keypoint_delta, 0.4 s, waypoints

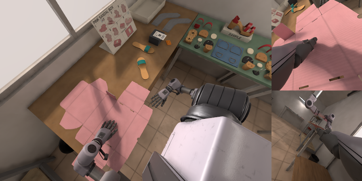R 202 864 219, -42 82 -39, -61 -57 -55, 28, tips 55 104 74, 30 143 97, 5 151 105, -20 145 97, -44 122 85. L -193 761 -54, -7 98 -17, -34 -18 -92, 29, tips 55 -104 74, 30 -143 97, 5 -154 101, -20 -145 97, -44 -122 85. Base. Camera 1591, 0 93 36, 100 0 0

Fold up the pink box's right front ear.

R494502490i500500500m500504495r500500500l500500500 L501509499503498502493496475t500500500i500500499m500521518r500500500l500500500 B500500500
